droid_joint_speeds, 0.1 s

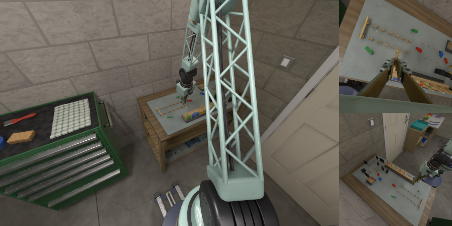R joints 25 42 116 -33 4 -4, 742 -340 165, 27 -17 -95, 18 -96 22, 9. Torso joints 187. Base. Camera 52 171 860, 63 -34 -70, -48 -88 0

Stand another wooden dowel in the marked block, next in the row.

[0.51, -0.01, 0.45, -0.53, -1.11, 0.26, 1.00, 0.000, 0.000, 0.000, 0.00]
